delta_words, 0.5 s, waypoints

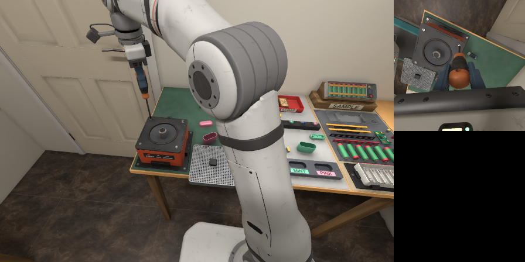R -177 312 499, 0 100 0, -39 0 92, 31. Base. Head 8 48. Camera 580, 0 74 67, 100 0 0

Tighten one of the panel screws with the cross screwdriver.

R up 7 away 2 ccw 11 close 9 B500500500
